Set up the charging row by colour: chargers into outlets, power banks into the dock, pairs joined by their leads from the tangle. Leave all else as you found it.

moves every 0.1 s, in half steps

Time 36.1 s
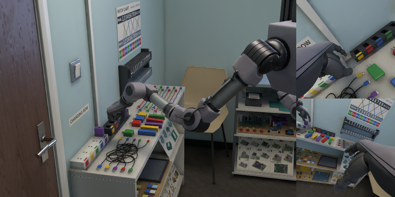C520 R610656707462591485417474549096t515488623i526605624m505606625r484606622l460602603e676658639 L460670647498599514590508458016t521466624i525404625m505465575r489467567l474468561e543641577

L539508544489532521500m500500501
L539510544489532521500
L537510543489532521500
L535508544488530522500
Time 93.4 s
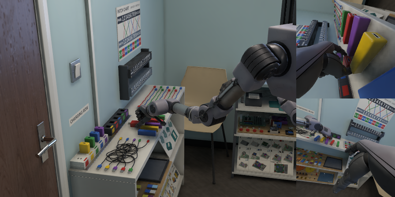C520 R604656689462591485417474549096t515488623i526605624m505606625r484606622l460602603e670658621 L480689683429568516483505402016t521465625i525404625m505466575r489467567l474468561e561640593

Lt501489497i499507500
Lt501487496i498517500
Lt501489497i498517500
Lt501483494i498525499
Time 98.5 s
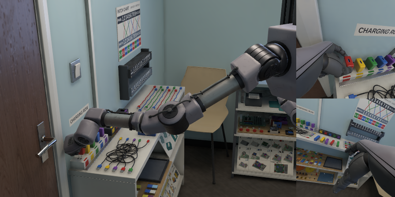C520 R604656689462591485417474549096t515488623i526605624m505606625r484606622l460602603e670658621 L425670583521573565597493477009t520462625i524412626m505466575r489467567l474468561e517617529

L497508499
L500508500498498501500
L500506500
L500506500499500498500
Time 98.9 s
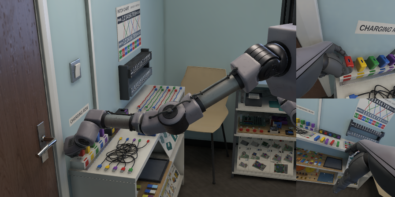C520 R604656689462591485417474549096t515488623i526605624m505606625r484606622l460602603e670658621 L425672583520574565597493478009t520462625i524412626m505466575r489467567l474468561e518617530

L498506501
L498508501
L500510500m500500501
L499506503
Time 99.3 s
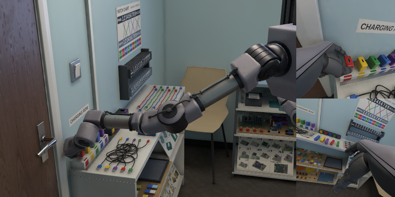C520 R604656689462591485417474549096t515488623i526605624m505606625r484606622l460602603e670658621 L425673583520574565597493478009t520462625i524412626m505466576r489467567l474468561e517617532

hold
L500504500
hold
Lt501478491m500500499
hold
L503508501
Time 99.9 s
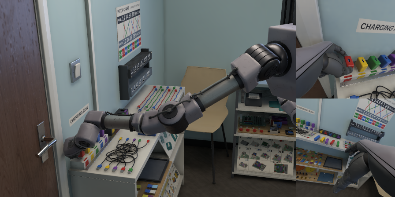C520 R604656688462591485417474549096t515488623i526605624m505606625r484606622l460602603e670658621 L425673583519574565598494479009t521463625i524412626m505466576r489467567l474468561e517617532

L503512501
L504518500500502496500
L504520500t503478491
L504508502t502478491m500500501
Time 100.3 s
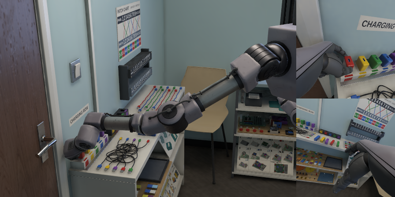C520 R604656688462591485417474549096t515488623i526605624m505606625r484606622l460602603e670658621 L424675583518574565598495479009t522463625i524412626m505466576r489467567l474468561e517618533

L503502501
Lt499478491
Lt498478491
Lt498477491
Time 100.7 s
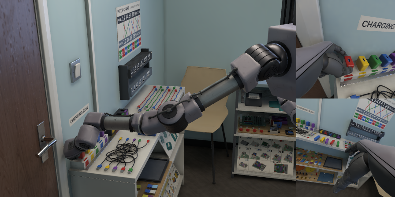C520 R604656689462591485417474549096t515488623i526605624m505606625r484606622l460602603e670658621 L425675583519573565598494479009t521463625i524412626m505466577r489467567l474468561e517618533

hold
Lt502498499i500498501
Lt503506500i501490500m500500499
L501502502t504509499i501488499
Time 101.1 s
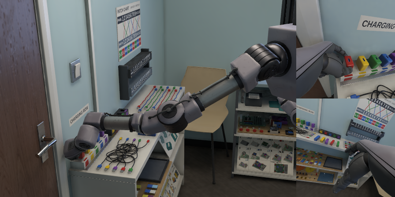C520 R604656689462591485417474549096t515488623i526605624m505606625r484606622l460602603e670658621 L425675583519573565597493479011t521463625i524410626m505466577r489467567l474468561e517617533

Lt502510499i501486497m500500498
Lt499501500m500500499
Lt498496501m500500501
Li501493497m500500501
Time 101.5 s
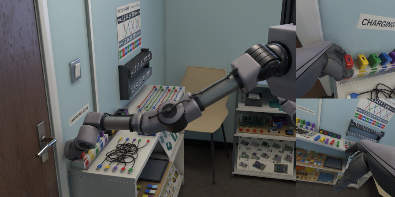C520 R604656688462591485417474549096t515488623i526605624m505606625r484606622l460602603e670658621 L425675583520574565597492478020t522469624i525403626m505466575r489467567l474468561e517617534

Lt499496500i500496497
Li500497497
Li500497498
Li500495499
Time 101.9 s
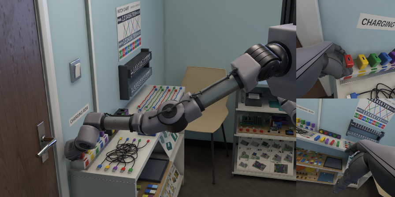C520 R604656688462591485417474549096t515488623i526605624m505606625r484606622l460602603e670658621 L425676583520574565597493478015t521466625i525407625m505466576r489467567l474468561e517617534

Li500496501
Li500500502
L497496502497500499500i500502502
L503496508486502504500i500499501
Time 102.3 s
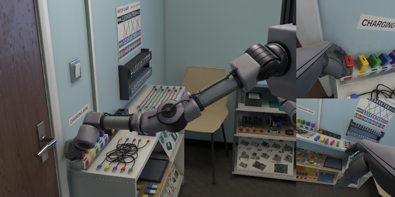C520 R604656689462591485417474549096t515488623i526605624m505606625r484606622l460602603e670658621 L425675583520574564597493478014t521466625i525407627m505466576r489467567l474468561e517617534

L507494515473504510500i500498500
L508492521468506513500i500498499
L508492521466506514500
L508494521466504514500i500499499
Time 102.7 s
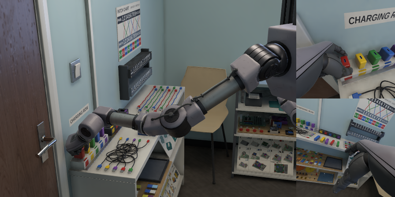C520 R604656689462591485417474549096t515488623i526605624m505606625r484606622l460602603e670658621 L426674586515588546597496476015t521465624i525406626m505466576r489467567l474468561e520622532

L507494519466504514500
L510496520466504514500
L509496518468504513500
L509504511479502508500
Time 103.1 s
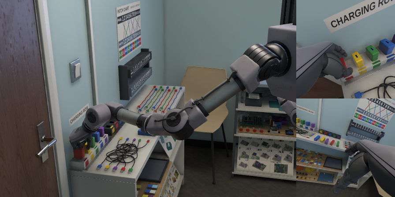C520 R604656689462591485417474549096t515488623i526605624m505606625r484606622l460602603e670658621 L428674589507597523597499474015t521465624i525405626m505466576r489467567l474468561e522626537

L508510502
L507516496
L503516498
L503518501
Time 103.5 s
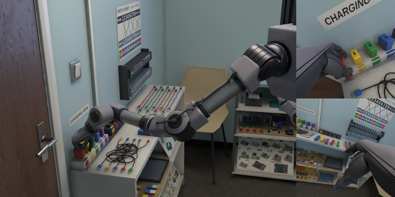C520 R604656688462591485417474549096t515488623i526605624m505606625r484606622l460602603e670658621 L429676589506598520597500474015t521465624i525405626m505466576r489467567l474468561e524628537

L504522502
L506524501
L511532498m500499502
L515536498m500498504
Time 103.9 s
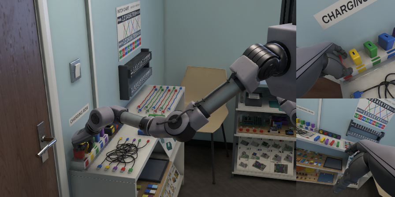C520 R603656689462591485417473549096t515488623i526605624m505606625r484606622l460602603e670658621 L428678590504598520596502474015t521465624i525405626m505467574r489467567l474468561e524629537

L518540498m500497506
Lm500496508
Lm500495510
L511522495m500495510
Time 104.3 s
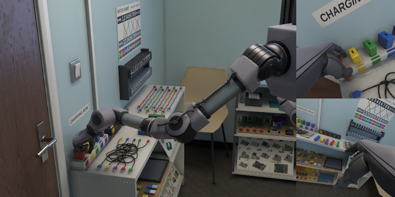C520 R603656688462591485417474549096t515488623i526605624m505606625r484606622l460602603e670658621 L429679590502598520596503474015t521465624i525405626m505466575r489467567l474468561e525630537

L507512496m500495511
L503506498
L499500498m500497509
L497500499m500499506
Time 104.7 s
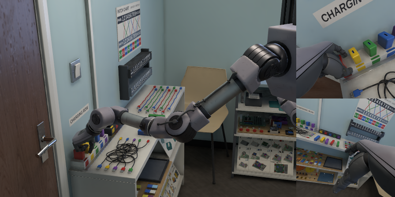C520 R604656689462591485417474549096t515488623i526605624m505606625r484606622l460602603e670658621 L429678590504598520597501474016t521465624i525405626m505464580r489467567l474468561e524629537

Lm500501500
Lm500503494
Lm500503489
Rt507505501i500498500m500494500r501492500l501495503 Lm500502487
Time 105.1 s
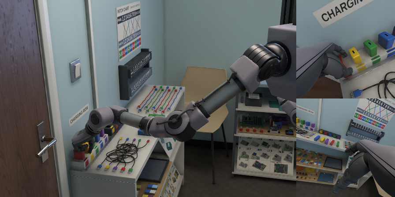C520 R604656689462591485417474549096t515488623i526605624m505606625r484606622l460602603e670658621 L429678589506598520597500474015t521465624i525405626m505467576r489467567l474468561e524629538

Rt506522502i499493502m500478500r502483502l503487505 Lm500500496
Rt504536502i499487503m500476501r502474502l504481507 Lm500499504
Rt501536500i499485502m500482502r502477501l505479505
Rm500476494r502475497l505478503 Lm500499504
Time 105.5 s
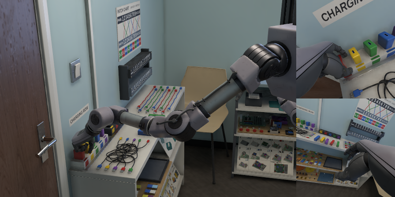C520 R604656689462591485417474549060t521515626i525595627m505584626r486584624l464586610e670658621 L429678589506598520597500474015t521465624i525405626m505467573r489467567l474468561e524629538

Rt500511499i499492500m500476493r502476494l505478500 Lm500499502
Ri499492499m500477491r502477492l504479498
Ri499492499m500480488r502479489l504479495
Ri499494498m500481486r502480487l504480493
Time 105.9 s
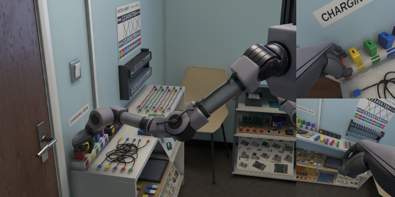C520 R604656689462591485417474549020t521532625i524581626m505553616r489550615l470554609e670658621 L429678589506598520597500474015t521465624i525405626m505466576r489467567l474468561e524629538

Rm500483485r501482486l504481491
Rm500486483r501484484l503485490
Rm500489484r501488484l502490492
Rm500494487r500493487l501494493
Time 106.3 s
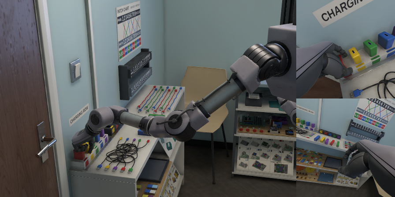C520 R604656689462591485417474549008t521532625i523578625m505532594r490528594l475533597e670658621 L429678589506598520597500474015t521465624i525405626m505466576r489467567l474468561e524629538

Ri500501500m500500492r500501494l499502498
Rm500501492r500500492l500497494
Rm500502492r500500491l501496493
Rm500502492r500500491l501495492
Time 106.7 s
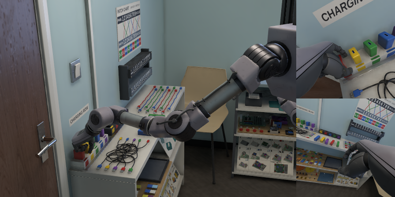C520 R604656689462591485417474549008t521532625i523578625m505532582r490527582l475529590e670658621 L429678589506598520597500474015t521465624i525405626m505466576r489467567l474468561e524629538

Rm500502494r500501492l500498493
Rr500502493l500499494
Rr500503493l500500494
Rr500503494l500500494
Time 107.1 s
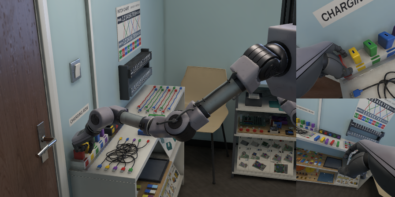C520 R604656689462591485417474549009t521532625i523578625m505534576r490529572l476527581e670658621 L429678589506598520597500474015t521465624i525405626m505466576r489467567l474468561e524629538

Rr500503495l500500494
Rr500502497l500500494
Rl500501494
Rl500501494
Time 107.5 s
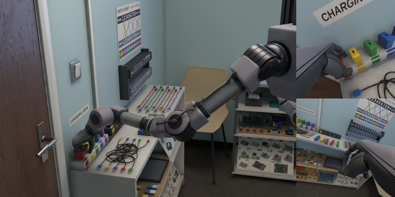C520 R604656689462591485417474549009t521532625i523578625m505534576r489532567l475527573e670658621 L429678589506598520597500474015t521465624i525405626m505466576r489467567l474468561e524629538

Rl500502494
Rl499502494 L503496498
R504506500506494499500l499503495 L511472491
R510512496513488499500l499503495 L524450485501500502500
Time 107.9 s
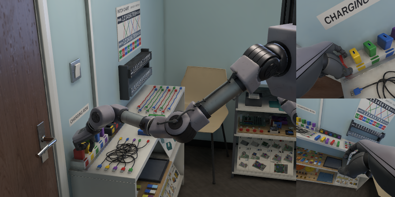C520 R604657689463592487415473545009t521532625i523578625m505534576r489532567l475530564e670658621 L430674588505598520597500474015t521465624i525405626m505465576r489467567l474468561e524628535

R513518494519484497500l499503496 L552444496501504502500
R515522493521482496500 L579452517503512501500
R516520495524482497500 L590464542504520500500
R516520495525480498500 L594474559504526500500
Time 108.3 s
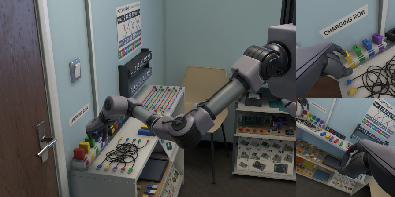C520 R607661688466594497410468529009t521532625i523578625m505534576r489532567l474533561e675659619 L446665593506598521594502465015t521465624i525405626m505465576r489467567l474468561e526625518

R517520494524480497500 L593478565506528499500
R517520494526480496500 L593478565506530499500
R515520493527480497500 L594478564506530499500
R516520495525480498500 L594480559507530500500
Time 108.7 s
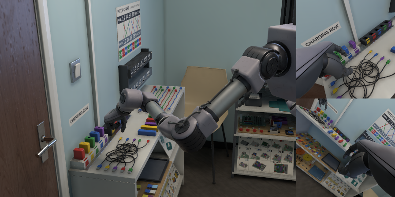C520 R611666687468594510406467510009t521532625i523578625m505534576r489532567l474533561e680660616 L466661607510597523584504447015t521465624i525405626m505465576r489467567l474468561e529626515

R516520495524480497500 L599484556509532499500
R516518495524480497500 L602488554509532499500
R515518493525480498500 L601494552507532500500
R516516495525480498500 L603500551504532500500
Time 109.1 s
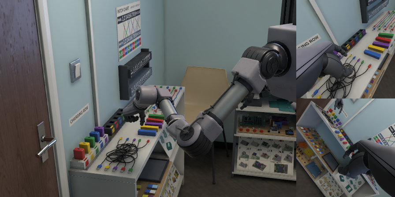C520 R614669686467592522406468490009t521532625i523578625m505534576r489532567l474533561e686661614 L487659618515596525570508429015t521465624i525405626m505465576r489467567l474468561e533632516

R516516492525480498500 L605506550506532499500
R515514493525480498500 L600506550507530500500
R514516491525480498500 L599508551507530500500
R513514494525480498500 L601508555507532500500
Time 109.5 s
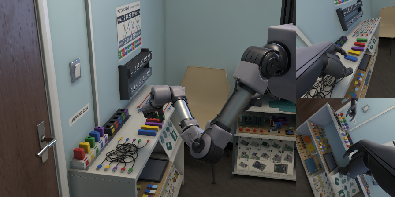C520 R617672685464587534408473471009t521532625i523578625m505534576r489532567l474533561e692661612 L509660628520594526553511416015t521465624i525405626m505465576r489467567l474468561e545645526

R513512494525482498500 L597508557507532500500
R514512491525482498500 L597504560508532502500
R514514491524480501500 L594502559508530502500
R514512491524480501500 L594496559508530502500
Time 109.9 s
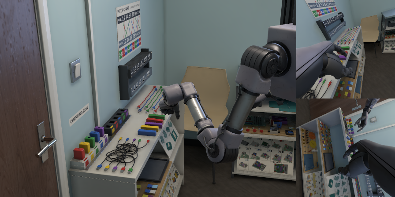C520 R619674684459580543413480456009t521532625i523578625m505534576r489532567l474533561e697660610 L527661639524594526535517408015t521465624i525405626m505465576r489467567l474468561e563656543

R512510493523482500500 L594488559510530501500
R509508492523484500500 L589482555511528503500
R509508492521486499500 L576480546511526503500
R508506495516488499500 L560480535508520502500
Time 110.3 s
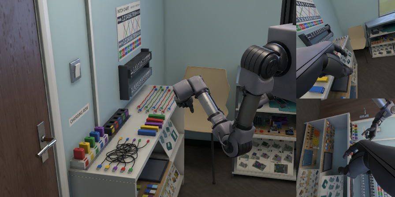C520 R622676683454572552419490442009t521532625i523578625m505534576r489532567l474533561e702660607 L547657652528592528513525404015t521465624i525405626m505465576r489467567l474468561e580659561

R503504498508492502500 L533488519504512500500
L511494507
hold
hold
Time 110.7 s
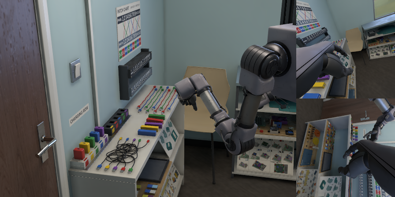C520 R622677682452570552421490440009t521532625i523578625m505534576r489532567l474533561e704659607 L550656654529591528510526404015t521465624i525405626m505465576r489467567l474468561e584658565

hold
B503500507
B509502518
B516504532
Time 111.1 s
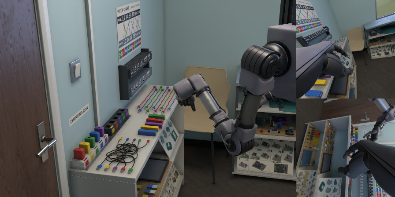C520 R617677683450571550423490437009t521532625i523578625m505534576r489532567l474533561e702659610 L546656652529591529513526404015t521465624i525405626m505465576r489467567l474468561e583659565

B522505545
R496498500 B528507557
B532508565
B535509572
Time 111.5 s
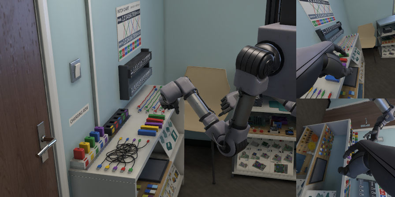C520 R588676685442570541435490425009t521532625i523578625m505534576r489532567l474533561e686659626 L524656642523591534529526408015t521465624i525405626m505465576r489467567l474468561e575659563

B536510575
B537510577
B537510578
B536510575
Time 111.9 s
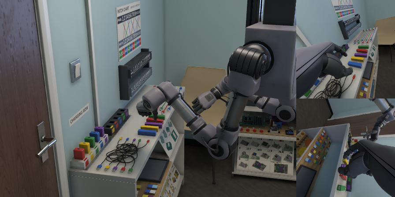C520 R550676680434570527453491412009t521532625i523578625m505534576r489532567l474533561e660659644 L497656624515591538549526417015t521465624i525405626m505465576r489467567l474468561e566659558

B533509569
B529508560
B525506552
B519505539
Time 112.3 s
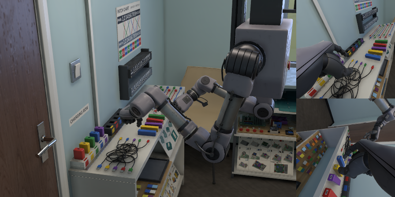C520 R523676670431570516469490405009t521532625i523578625m505534576r489532567l474533561e635659654 L480656606508591540562526426015t521465624i525405626m505465576r489467567l474468561e559659553

B513503527
B507501513
hold
hold
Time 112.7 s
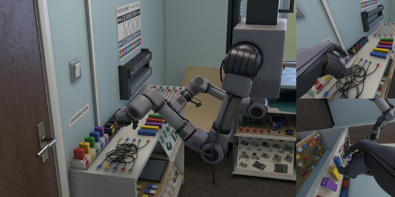C520 R517676668430570513472490404009t521532625i523578625m505534576r489532567l474533561e628659656 L477656602507591540565526429015t521465624i525405626m505465576r489467567l474468561e557659551

hold
hold
hold
hold
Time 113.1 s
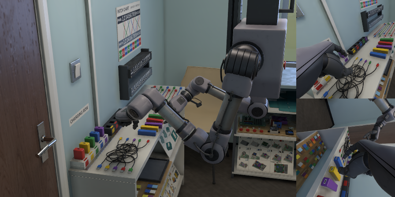C520 R518676668430570513472490404009t521532625i523578625m505534576r489532567l474533561e628659656 L477656602507591540565526429015t521465624i525405626m505465576r489467567l474468561e557658551

R493510507 L499500503
R481520512502502499500 L498502504
R475524513 L495502508
R475522506 L496500505500502500500
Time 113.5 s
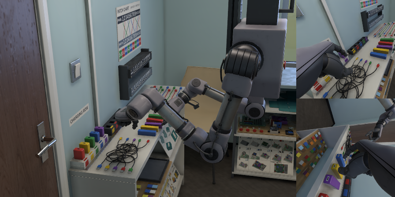C520 R514680670431571514471491405009t521532625i523578625m505534576r489532567l474533561e625660656 L477656603507591540565526428015t521465624i525405626m505465576r489467567l474468561e557658552

R485516502 L498500504
hold
hold
hold
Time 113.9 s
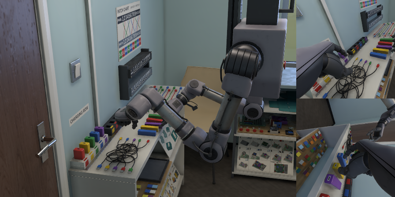C520 R513682670431571514471491405009t521532625i523578625m505534576r489532567l474533561e623660655 L476656604507591540564526428015t521465624i525405626m505465576r489467567l474468561e556658553

hold
R486512504
R474524507498500501500
R468528509 L500500500
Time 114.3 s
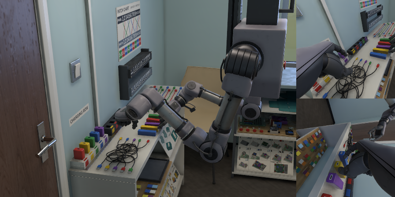C520 R509685671430570514471490405009t521532625i523578625m505534576r489532567l474533561e620660655 L476656604507591540564526428015t521465624i525405626m505465576r489467567l474468561e556658553

R473526505
R481522503
R487516501
R492508503
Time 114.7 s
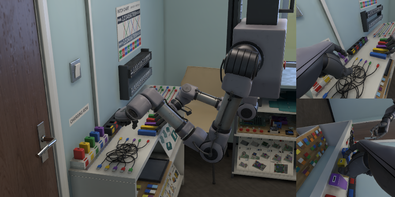C520 R505689672430570514471490405009t521532625i523578625m505534576r489532567l474533561e616660655 L477656604507591540564526428015t521465624i525405626m505465576r489467567l474468561e556658553

hold
hold
hold
Rt501512498i499485500
hold
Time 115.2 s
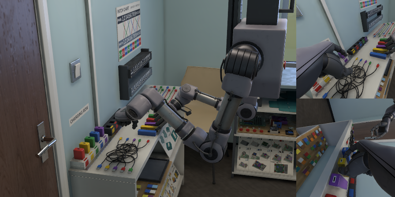C520 R505689672430570514471490405005t521534625i523575625m505534576r489532567l474533561e615660655 L477656604507591540564526428015t521465624i525405626m505465576r489467567l474468561e556658553

hold
Rt501514496i499485498
Rt502520493i498482497
Rt502526490
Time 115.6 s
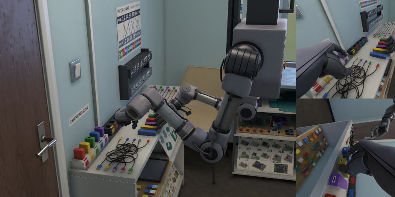C520 R505689672430570514471490405000t521537625i523571627m505534576r489532567l474533561e615660655 L477656604507591540564526428015t521465624i525405626m505465576r489467567l474468561e556658553

Rt503531486
Rt504535482
Rt505533482
hold
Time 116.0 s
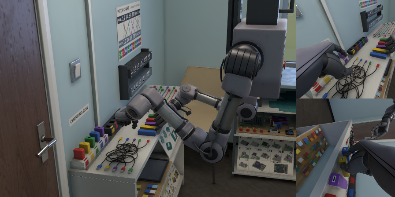C520 R505689672430570514471490405000t520544623i523577628m505534576r489532567l474533561e615660655 L477656604507591540564526428015t521465624i525405626m505465576r489467567l474468561e556658553

hold
R499480498499502498500
R494460499495504496500
R484456501489510493500
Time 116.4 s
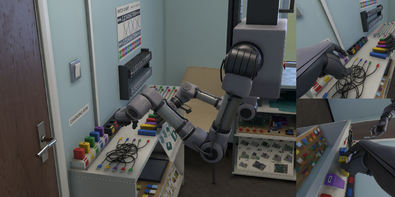C520 R505687672431571514470490405000t521546623i523578628m505534576r489532567l474533561e614660655 L477656604508591540564526428015t521465624i525405626m505465576r489467567l474468561e556658553

R474466504482518490500
R471474502476522489500
R471480502474522488500
R468484501473524487500
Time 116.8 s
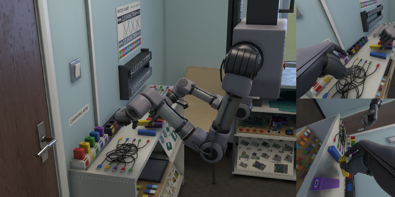C520 R499680672440579511456478413000t521546623i523578628m505534576r489532567l474533561e608660655 L477656604507591540564526428015t521465624i525405626m505465576r489467567l474468561e556658553

R468484501474524488500
R466482498474524488500
R468484499474522488500
R467484497471522488500
